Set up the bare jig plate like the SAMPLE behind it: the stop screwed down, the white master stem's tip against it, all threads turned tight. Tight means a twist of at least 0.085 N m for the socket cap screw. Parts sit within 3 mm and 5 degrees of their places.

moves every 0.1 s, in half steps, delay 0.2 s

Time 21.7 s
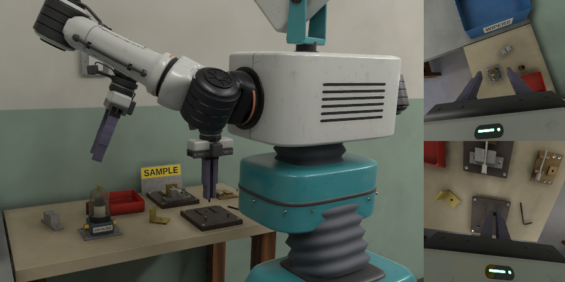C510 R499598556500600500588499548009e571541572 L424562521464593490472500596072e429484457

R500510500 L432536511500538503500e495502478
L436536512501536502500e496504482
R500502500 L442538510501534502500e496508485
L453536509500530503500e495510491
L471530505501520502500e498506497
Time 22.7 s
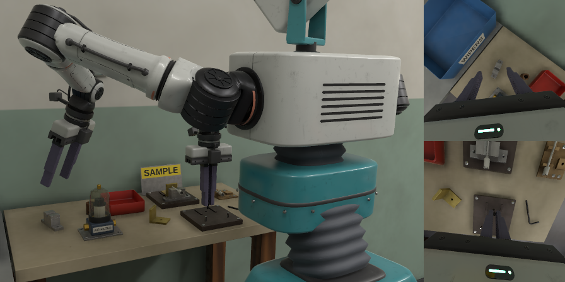C510 R498602553500600500588500547009e571543571 L397579525462592510525500597072e426488449

hold
L500498500
L496496498503496500500
L490492497508492501500
L485488497513490500500e501494479
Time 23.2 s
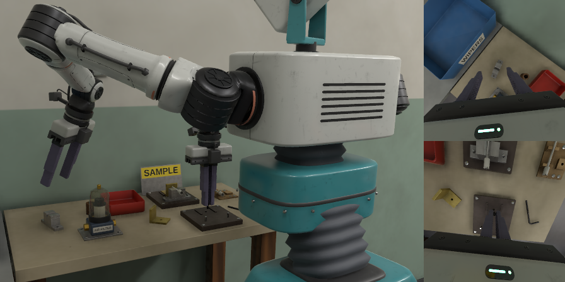C510 R498602553500600500588500547009e571543571 L397578525462592510525500597072e426488449

L482484496516488500500e502494473
L481482495518486501500e500498467
L478480495522482498500e500498462
L478476495528478496500e502500455
L478474495532478495500e505502448
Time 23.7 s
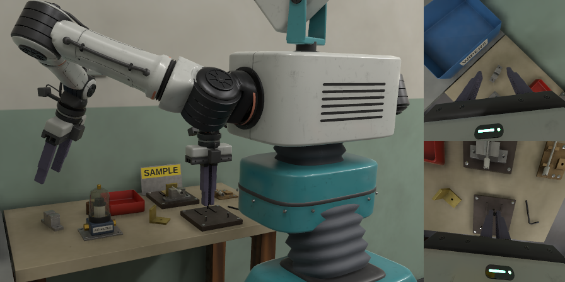C510 R498602553500600500588500547009e571543571 L392574524460590519514485598072e426488442

L481474495533476494500e504508443
L484472500538474490500e504516443
L491474505541476488500e506520439
L496470511546478487500e507526441
L495460522548486493500e508530443
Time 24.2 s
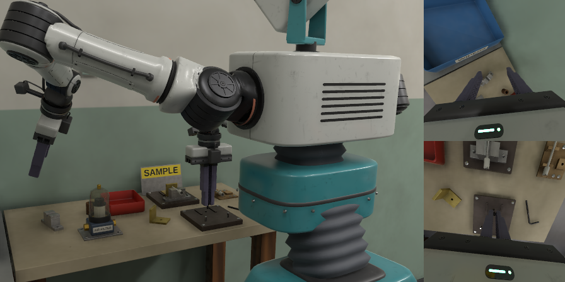C510 R498602553500600500588500547009e571543571 L387567523460583539489454588072e427490428

L486444537546506510500e507536448
L483428549544524529500e508534455
L495420552539534540500e507534464
L515414552536538546500e505542471
L527402550537540547500e503550475
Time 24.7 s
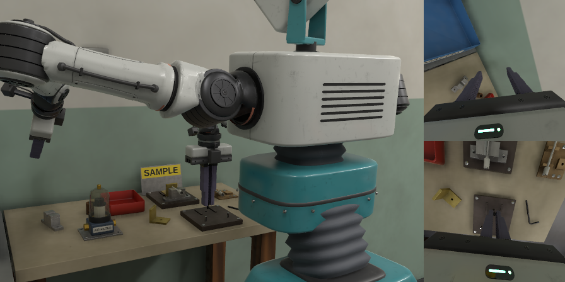C510 R498602553500600500588500547009e571543571 L384552533458555572498420560072e429498413

L532392544540542547500e503556478
L542392533541542549500
L562404527538544549500
L585420524531548549500
L605446519525550551500
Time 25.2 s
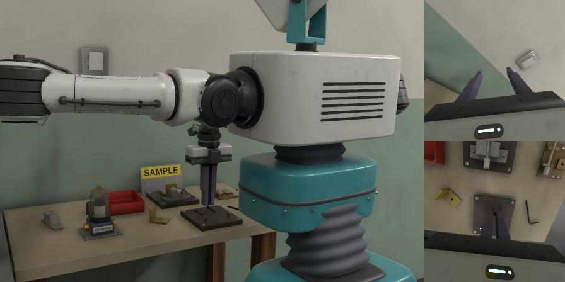C510 R498602553500600500588500547009e571543571 L394524544478508597553417519072e430511407

L621470514521554552500
L630494510515556552500
L633516507509556554500
L631538501503554556500
L623558494498554555500
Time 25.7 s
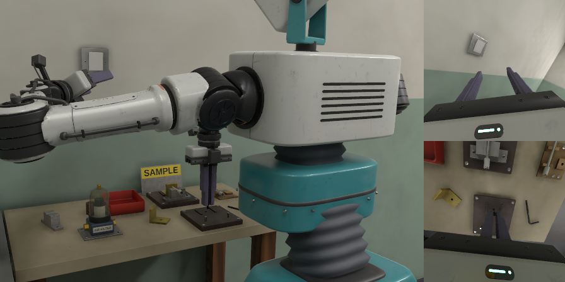C510 R498602553500600500588500547009e571543571 L426515548530489595583453469072e428526412

L608574488492554555500e486516557
L590584485488550556500e486506560
L571588480486546557500e487502561
L548588477483544556500e489496560
L524586476479540555500
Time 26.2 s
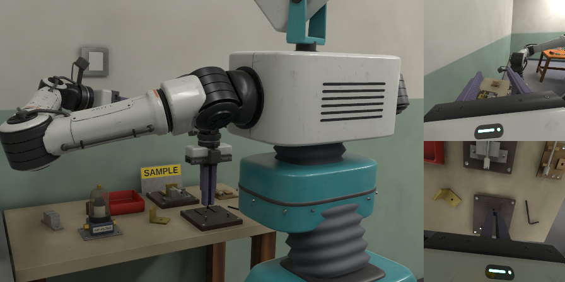C510 R498602553500600500588500547009e571543571 L455533546570522568571493430072e425533427

L505578473477534554500
L487568474477528554500
L474556477478524550500
L465544479479520547500
L458532479479516545500
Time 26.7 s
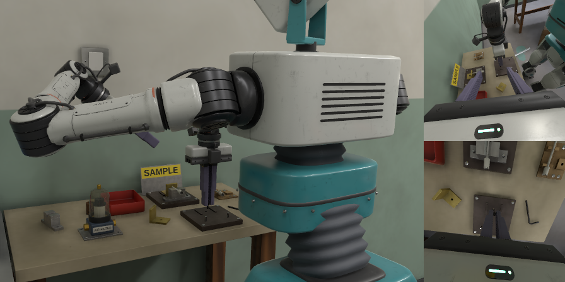C510 R498602553500600500588500547009e571543571 L458555539564568535543506410072e423531443

L455522482480512539500
L458512485483510534500
L460506488486506531500
L464500490488504527500
L473498491491504520500
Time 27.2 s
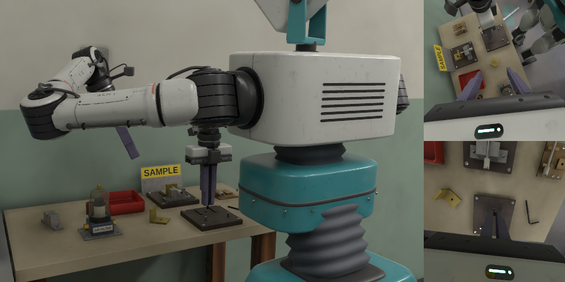C510 R498602553500600500588500547009e571543571 L447561535537592514529503404072e422525454

L479498493493502513500
L489498496496500508500
L496500498
hold
hold
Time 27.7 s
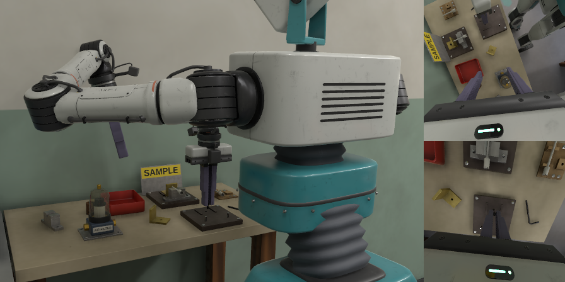C510 R498602553500600500588500547009e571543571 L441561533523597507527500404072e423522458

R500490500 L507508502500504500490
R501478502 L515520506500508500500e501502504
R506470508 L526538513500516500500
R514468514 L535554518500522500500
R530464528e529468523 L546570522500528500500
R546462542e546456532 L550578524500530500500
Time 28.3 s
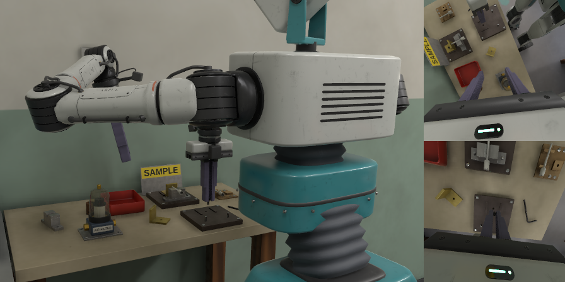C510 R499598554500600500588500547009e571541572 L444566534524597505520500402062e423523459

R559462555e559468530 L549582523500532500500
R565466563e567482524 L545582521500532500500
R569472565e572482520 L536572517500526500500
R571476567 L524558511500520500500
R569484565 L512540506502514499500
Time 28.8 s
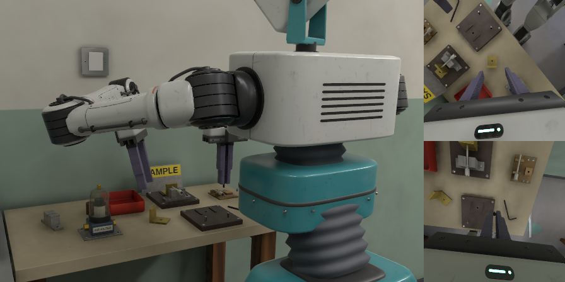C510 R512588566500600500588500547009e585534579 L457587540524597497491499400062e427532469

R564492562 L505522503502508499500
R552500550 L503510500
R539508536 L500504500
R523514523
R511514511
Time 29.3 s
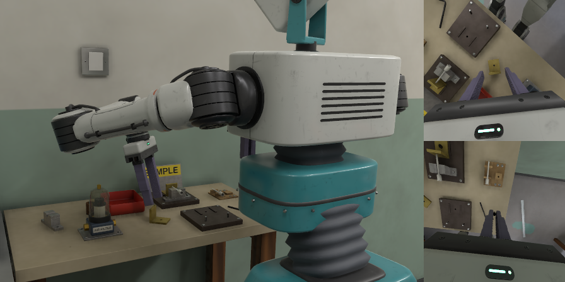C510 R530584583500600500588500547009e604530582 L460597542524597495479500402062e430536472

R504510505
hold
R499500498
hold
hold
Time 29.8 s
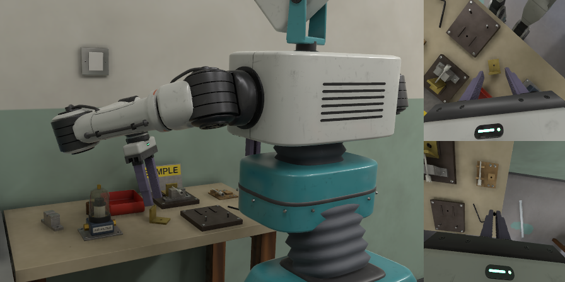C510 R533587587500600500588500547009e607531582 L460597542524597495479500402062e430536472

hold
L500506500
L500516500
L502528499501500502500
L503534500
L500536500
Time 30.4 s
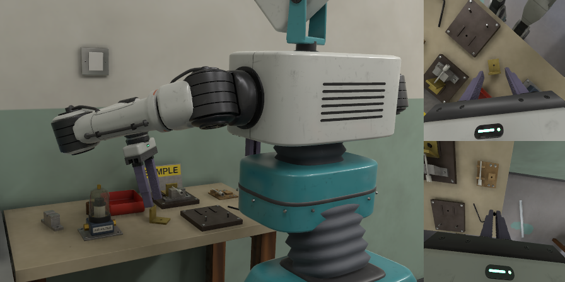C510 R533587586500600500588500547009e607531582 L460599542524597495479500402062e430537472

L498532501500500500467
L500524500
L500514500
L500506500
L500502500
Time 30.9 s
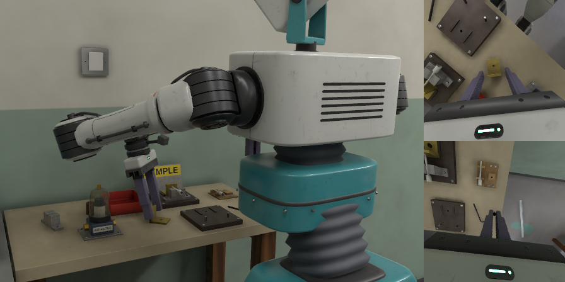C510 R533587586500600500588500547009e607531582 L460607542524597495479500402062e431540471

hold
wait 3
L500492500500498500500
L500482500500494500500
L502474503500484500500
L505474503500474500500
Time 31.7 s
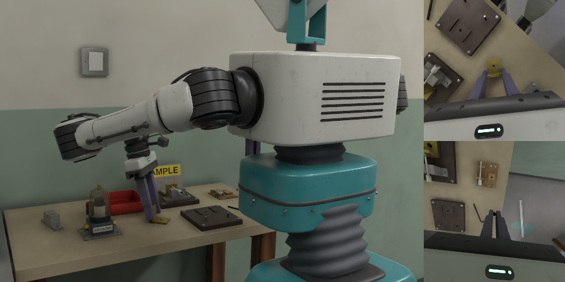C510 R533587586500600500588500547009e607531582 L460608542524597495480500402039e431540471

L508472504500468500500
L511474504500464500500
L517476505500462500500
L519478505500462500500
L522482505499464498500
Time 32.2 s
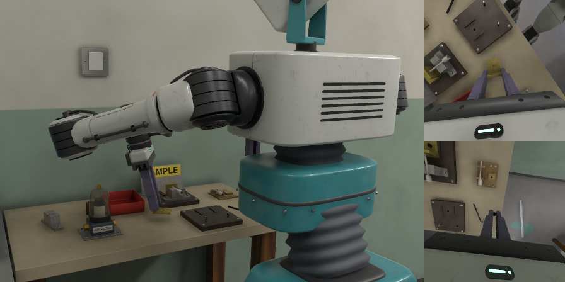C510 R533587586500600500588500547009e607531582 L462601543523597501505500400039e429538469

L525484506500464497500
L527488505502464499500
L524488504500464500500
L525490506499462498500
L526492507500462500500
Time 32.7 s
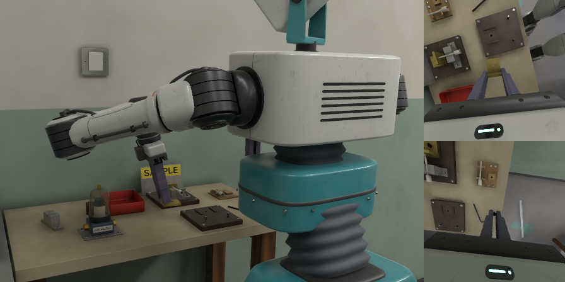C510 R533587586500600500588500547009e607531582 L468596544522597510540500408039e429538467

L527494505500464500500
L527494505500464500500
L528494506500462500500
L528496506500462500500
L527498505500464500500
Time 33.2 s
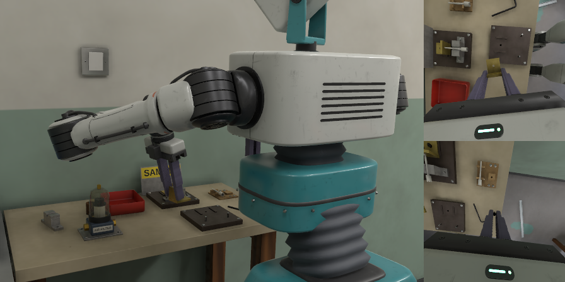C510 R533587586500600500588500547009e607531582 L475594546517597517569500428039e429539469

L525498503500464497500
L527498505500464497500
L527500505500462500500
L528502503500462500500
L527502505500464500500
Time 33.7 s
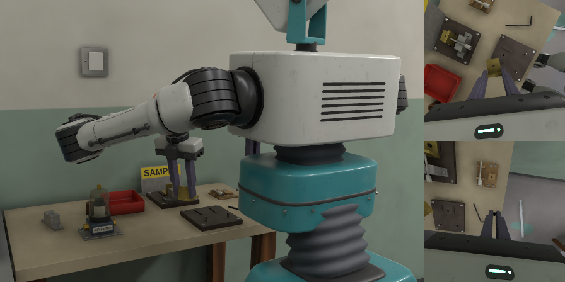C510 R533587586500600500588500547009e607531582 L483593547511597522590500457039e432541473

L525502503500464500500
L525502503500462500500
L525504503500462500500
L525506503500464500500
L524508504500464500500
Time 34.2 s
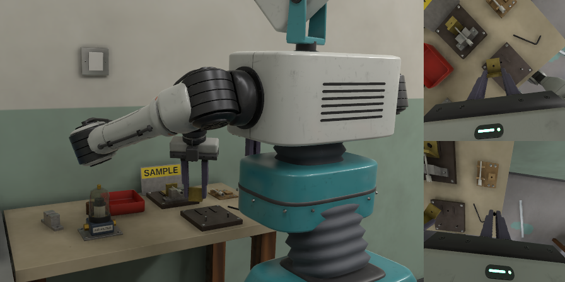C510 R533587586500600500588500547009e607531582 L490594548502597524600500492039e437544480

L524510504500462500500
L522512503500462500500
L521514501502464499500
L516514500502468499500e518502519
L510516500500474500500e508486519
